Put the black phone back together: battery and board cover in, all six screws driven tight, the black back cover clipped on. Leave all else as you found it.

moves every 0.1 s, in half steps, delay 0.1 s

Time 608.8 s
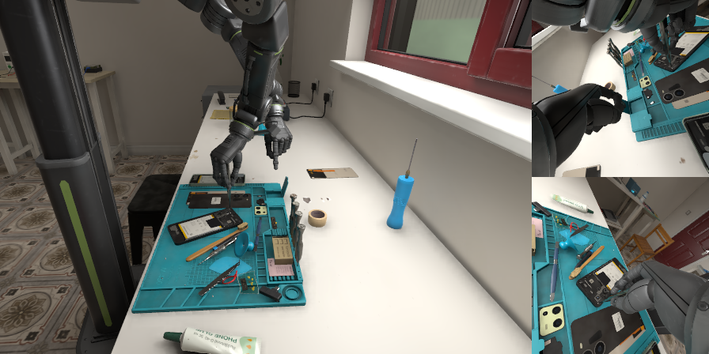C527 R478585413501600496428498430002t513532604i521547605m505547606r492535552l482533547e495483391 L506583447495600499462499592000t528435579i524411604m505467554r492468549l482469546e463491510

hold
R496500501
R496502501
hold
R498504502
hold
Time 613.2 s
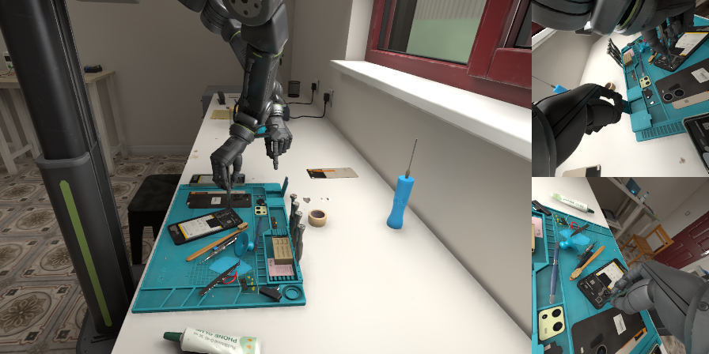C527 R478587412500600496428497430002t513532604i521546605m505547605r492535552l482533547e494484390 L506583447495600499462499592000t528435579i524411604m505467554r492468549l482469546e463491510

hold
hold
R498496500
R498494500
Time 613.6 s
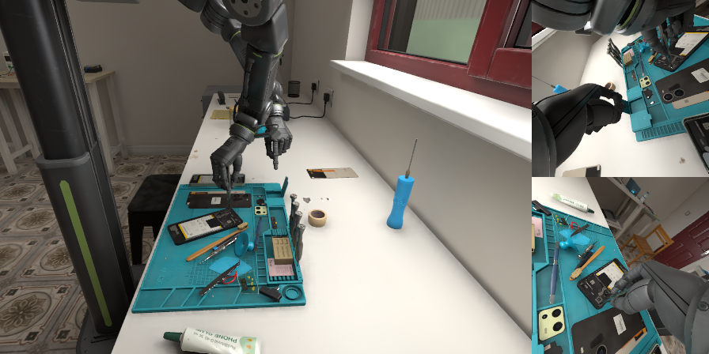C527 R478587412500600496428497430002t513532604i521546605m505547605r492535552l482533547e494484390 L506583447495600499462499592000t528435579i524411604m505467554r492468549l482469546e463491510

R498490500504500499500
R498490502507500497500
R498492502507500497500
hold
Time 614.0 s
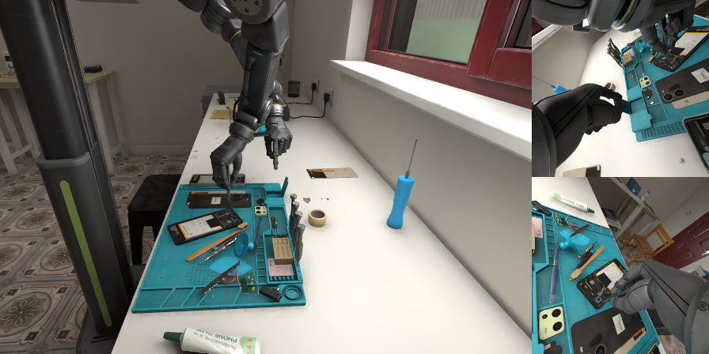C527 R478586412501600499428500430002t513532604i521546605m505547605r492535552l482533547e495482389 L506583447495600499462499592000t528435579i524411604m505467554r492468549l482469546e463491510

R498498500
hold
hold
hold
hold
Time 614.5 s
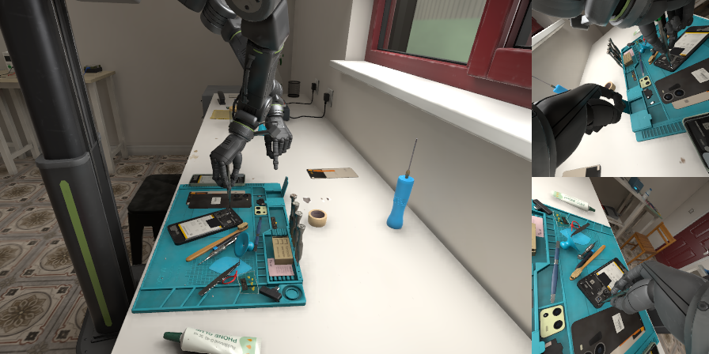C527 R478585412501600500428501430002t513532604i521546605m505547605r492535552l482533547e495482388 L506583447495600499462499592000t528435579i524411604m505467554r492468549l482469546e463491510

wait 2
R495500503
R495502505500500502500
R495504505
R497504504
R497504504
R498504502
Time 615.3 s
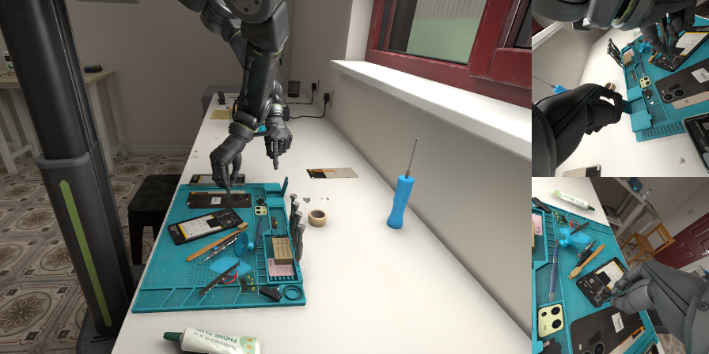C527 R478586413500600500428500430002t513532604i521546605m505547605r492535552l482533547e494483389 L506583447495600499462499592000t528435579i524411604m505467554r492468549l482469546e463491510

R498502502
hold
hold
Rt501504499i499497499
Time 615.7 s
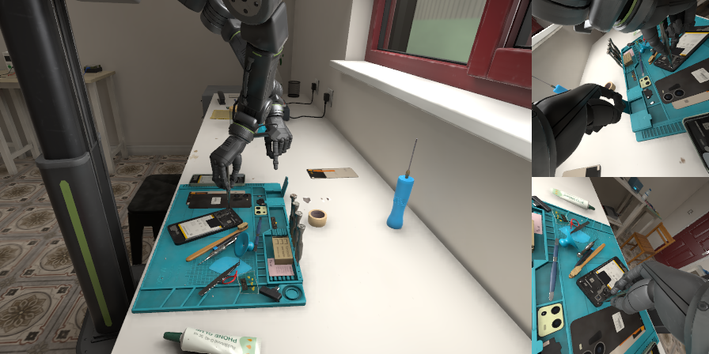C527 R478587413500600500428500430002t513532604i521546605m505547605r492535552l482533547e494483389 L506583447495600499462499592000t528435579i524411604m505467554r492468549l482469546e463491510

hold
hold
hold
hold
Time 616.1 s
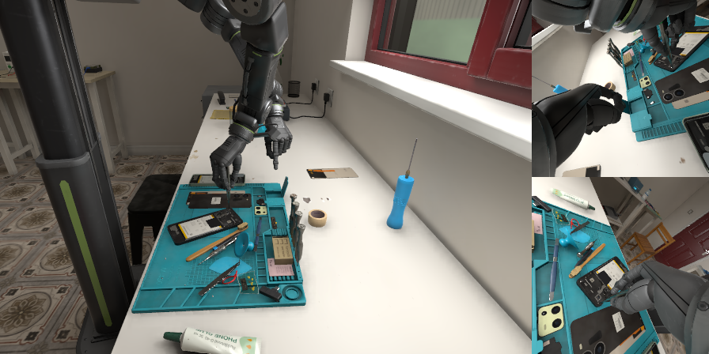C527 R478587413500600500428500430002t513532604i520546605m505547605r492535552l482533547e494483389 L506583447495600499462499592000t528435579i524411604m505467554r492468549l482469546e462491510

hold
R498496502
R498494500
R500492500
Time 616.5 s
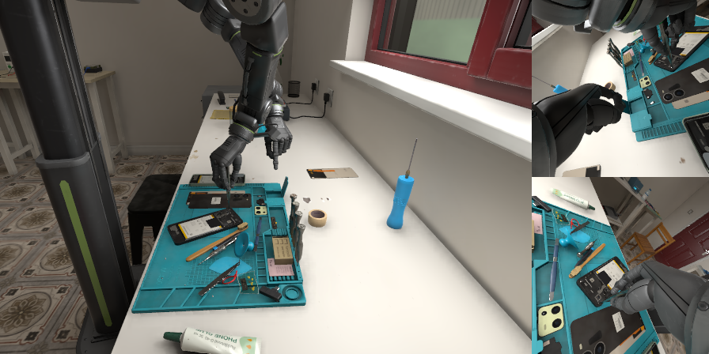C527 R478586413500600500428500430002t513532605i520546605m505547605r492535552l482533547e494483389 L506583447495600499462499592000t528435579i524411604m505467554r492468549l482469546e463491510

hold
R500494500
hold
hold
